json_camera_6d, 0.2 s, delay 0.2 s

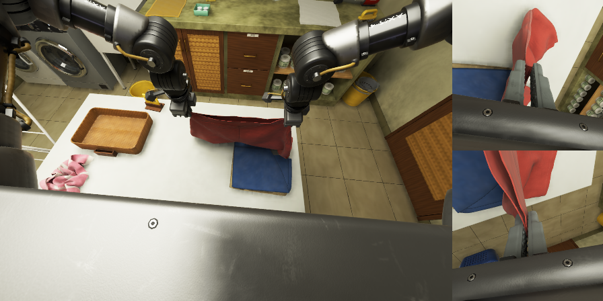R 227 -111 616, 16 24 96, 8 -97 23, 4. L -142 -146 626, 2 23 97, 9 -97 23, 9. Base. Head 5 62. Camera 816, 0 -47 -88
{"right": {"position": [0.227, -0.111, 0.616], "rotation": [-0.984, -0.035, 0.175, 0.075, -0.971, 0.227], "gripper": 0.004}, "left": {"position": [-0.142, -0.146, 0.626], "rotation": [-0.995, -0.088, 0.040, 0.094, -0.969, 0.227], "gripper": 0.009}, "base": [0.000, 0.000, 0.000], "head": [0.086, 1.083]}

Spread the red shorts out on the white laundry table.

{"right": {"position": [0.224, -0.071, 0.626], "rotation": [-0.984, -0.032, 0.175, 0.076, -0.966, 0.247], "gripper": 0.005}, "left": {"position": [-0.145, -0.106, 0.638], "rotation": [-0.995, -0.087, 0.040, 0.094, -0.965, 0.244], "gripper": 0.005}, "base": [0.000, 0.000, 0.000], "head": [0.084, 1.083]}
